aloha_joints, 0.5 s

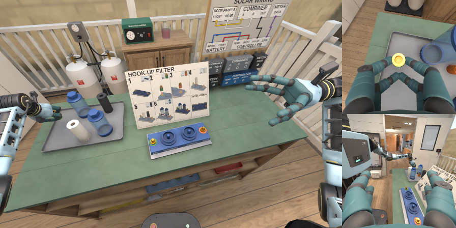R joints 16 42 18 99 -46 104 -148, 391 -262 1235, -9 99 -7, 99 9 6, 112, tips 19 -66 131, 19 66 131, -19 66 131, -19 -66 131. L joints 30 46 -4 64 -142 68 -84, 582 578 959, 46 19 -87, 37 -93 0, 18, tips 19 16 130, 19 -18 131, -19 -5 127, -19 5 127. Torso joints 790. Base. Camera 131 -2 1486, 65 -2 -76, -3 -100 0
[0.532, 0.808, -0.076, 1.109, -2.470, 1.194, -1.463, 0.16, 0.019, 0.016, 0.130, 0.019, -0.018, 0.131, -0.019, -0.005, 0.127, -0.019, 0.005, 0.127, 0.284, 0.728, 0.316, 1.731, -0.802, 1.807, -2.590, 1.00, 0.019, -0.066, 0.131, 0.019, 0.066, 0.131, -0.019, 0.066, 0.131, -0.019, -0.066, 0.131, 0.790, 0.000, 0.000, 0.000]

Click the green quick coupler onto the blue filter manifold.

[0.352, 0.880, 0.021, 1.677, -2.357, 1.502, -1.332, 0.03, 0.019, -0.005, 0.121, 0.019, 0.014, 0.114, -0.019, 0.013, 0.116, -0.019, -0.013, 0.116, 0.285, 0.728, 0.315, 1.730, -0.803, 1.807, -2.590, 1.00, 0.019, -0.066, 0.131, 0.019, 0.066, 0.131, -0.019, 0.066, 0.131, -0.019, -0.066, 0.131, 0.790, 0.000, 0.000, 0.000]
